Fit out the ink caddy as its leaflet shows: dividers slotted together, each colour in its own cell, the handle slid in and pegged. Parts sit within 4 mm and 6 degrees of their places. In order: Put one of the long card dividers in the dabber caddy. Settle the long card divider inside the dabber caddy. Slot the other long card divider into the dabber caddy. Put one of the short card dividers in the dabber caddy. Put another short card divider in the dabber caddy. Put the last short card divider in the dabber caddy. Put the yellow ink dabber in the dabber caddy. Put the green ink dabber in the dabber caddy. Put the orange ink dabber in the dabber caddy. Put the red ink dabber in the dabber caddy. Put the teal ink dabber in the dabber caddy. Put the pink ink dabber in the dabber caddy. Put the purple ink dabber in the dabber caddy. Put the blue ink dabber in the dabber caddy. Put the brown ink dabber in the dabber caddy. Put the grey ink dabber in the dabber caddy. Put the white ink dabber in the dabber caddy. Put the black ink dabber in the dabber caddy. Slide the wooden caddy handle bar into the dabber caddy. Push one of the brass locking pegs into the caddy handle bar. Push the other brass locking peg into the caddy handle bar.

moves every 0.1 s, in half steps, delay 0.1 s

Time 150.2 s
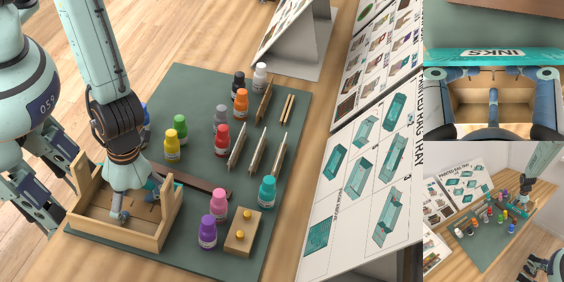C545 R462699402500600500567500426051t500466636i529515637m470517637e436561435

R499510496
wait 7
R499506499
R499502499
R499498499
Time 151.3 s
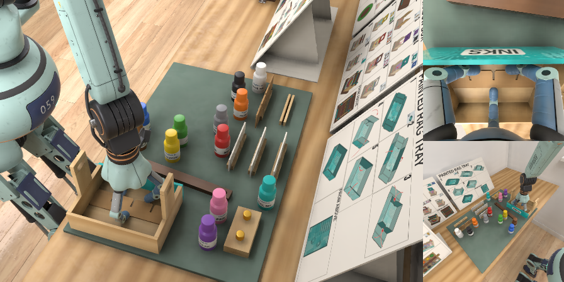C545 R462699401500600500567500426051t500466637i529515638m471517638e435561436

R500494500t500503498i496500498m504497498
R500490500
R500490500t500503498i496499498m505497498
R500494500m506497497
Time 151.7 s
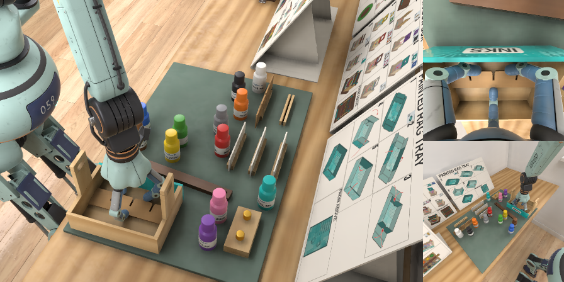C545 R462697401500600500567500426049t500468636i527514637m470517638e435560436

hold
Rt500502499m507496497
Ri497501498m507496496
hold
Rm507495496
